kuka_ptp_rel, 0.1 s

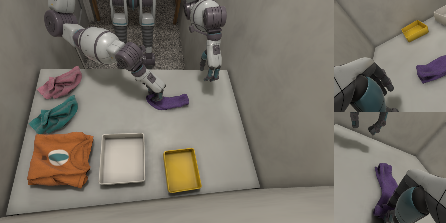R joints 33 21 -43 107 33 -69 -4, 571 61 32, 2 2 -100, 62 79 3, 1, tips 19 44 155, 27 65 155, 5 65 155. L joints 6 19 6 131 10 -90 18, 510 320 113, 0 0 -100, -98 -21 0, 42, tips 21 -27 153, 30 -89 155, 6 -89 155. Torso joints 549. Base. Camera 1018 -44 822, -40 18 -90, 15 98 13

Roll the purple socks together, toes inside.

R: PTP_REL {A1 1.46, A2 -0.83, A3 -0.61, A4 -0.99, A5 0.14, A6 -3.01, A7 0.58}
R: GRIP(0.0)
